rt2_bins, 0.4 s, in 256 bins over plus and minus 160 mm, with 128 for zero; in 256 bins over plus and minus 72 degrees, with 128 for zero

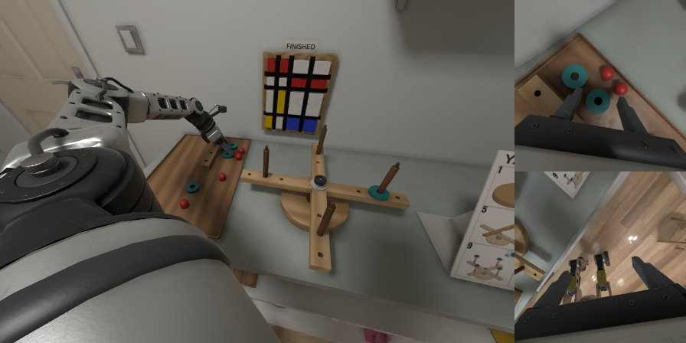R 363 -178 269, 0 0 -100, 0 -100 0, 110. L 418 630 49, 48 -14 -86, -28 -96 0, 63. Base. Head 49 41. Camera 95 64 475, 49 57 -66, 76 -65 0

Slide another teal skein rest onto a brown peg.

0 128 128 128 128 128 128 0 127 128 110 128 128 128 108 128 128 128 128 128
